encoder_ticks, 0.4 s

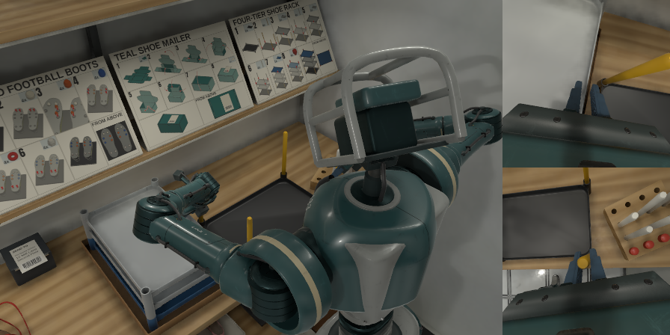R joints 59 93 -81 119 68 -47 26, 403 -414 195, 44 5 -90, 14 -99 1, 15. L joints 87 12 -114 75 58 -53 79, 613 38 161, 55 -3 -84, -4 -100 1, 18. Torso joints 506. Base. Camera -310 601 1127, 60 -53 -60, -67 -74 -1
2725,3111,1128,3407,2823,1518,2347,15,3042,2188,748,2902,2707,1445,2948,18,506,0,0,2048

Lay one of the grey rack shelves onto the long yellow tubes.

2724,3108,1127,3404,2823,1519,2347,0,3010,2163,751,2830,2713,1470,2917,18,506,0,0,2048
